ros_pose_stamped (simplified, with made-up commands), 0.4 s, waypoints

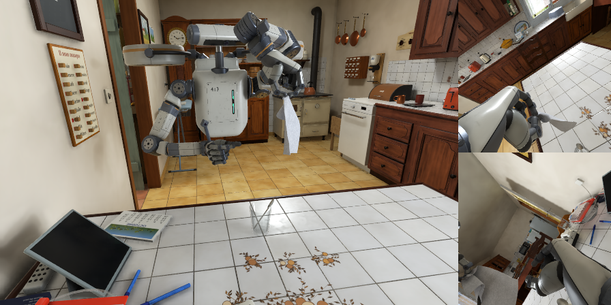R 452 -3 1033, 61 76 23, 77 -63 4, 10, tips 15 28 124, 15 63 125, 6 44 74, -10 40 66, -21 39 60. L 513 147 1179, 13 0 -99, -2 -100 -1, 0, tips 17 -37 106, 21 -51 108, 7 -45 63, -10 -43 56, -22 -41 51. Camera 1191 -105 1260, -94 11 -32, 13 99 -4
right_pose: {position: {x: 0.4516, y: -0.0031, z: 1.0326}, orientation: {x: -0.555, y: -0.281, z: -0.713, w: 0.323}}
right_gripper: {position: 0.0100}
right_thumb: {thumb_x: 0.0147, thumb_y: 0.0284, thumb_z: 0.1243}
right_index: {index_x: 0.0152, index_y: 0.0633, index_z: 0.1251}
right_middle: {middle_x: 0.0061, middle_y: 0.0436, middle_z: 0.0743}
right_ring: {ring_x: -0.0104, ring_y: 0.0402, ring_z: 0.0657}
right_little: {little_x: -0.0211, little_y: 0.0394, little_z: 0.0596}
left_pose: {position: {x: 0.5132, y: 0.1466, z: 1.1790}, orientation: {x: -0.998, y: 0.012, z: -0.065, w: 0.002}}
left_gripper: {position: 0.0000}
left_thumb: {thumb_x: 0.0171, thumb_y: -0.0369, thumb_z: 0.1064}
left_index: {index_x: 0.0207, index_y: -0.0507, index_z: 0.1080}
left_middle: {middle_x: 0.0065, middle_y: -0.0451, middle_z: 0.0626}
left_ring: {ring_x: -0.0103, ring_y: -0.0432, ring_z: 0.0559}
left_little: {little_x: -0.0220, little_y: -0.0414, little_z: 0.0507}

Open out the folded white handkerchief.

right_pose: {position: {x: 0.4461, y: 0.0417, z: 1.0209}, orientation: {x: -0.543, y: -0.230, z: -0.748, w: 0.304}}
right_gripper: {position: 0.0102}
right_thumb: {thumb_x: 0.0150, thumb_y: 0.0291, thumb_z: 0.1244}
right_index: {index_x: 0.0148, index_y: 0.0642, index_z: 0.1251}
right_middle: {middle_x: 0.0060, middle_y: 0.0435, middle_z: 0.0736}
right_ring: {ring_x: -0.0104, ring_y: 0.0402, ring_z: 0.0656}
right_little: {little_x: -0.0213, little_y: 0.0395, little_z: 0.0596}
left_pose: {position: {x: 0.5019, y: 0.1157, z: 1.2256}, orientation: {x: -0.992, y: -0.085, z: -0.091, w: 0.011}}
left_thumb: {thumb_x: 0.0184, thumb_y: -0.0436, thumb_z: 0.1032}
left_index: {index_x: 0.0210, index_y: -0.0441, index_z: 0.1038}
left_middle: {middle_x: 0.0065, middle_y: -0.0451, middle_z: 0.0625}
left_ring: {ring_x: -0.0108, ring_y: -0.0428, ring_z: 0.0555}
left_little: {little_x: -0.0212, little_y: -0.0405, little_z: 0.0514}
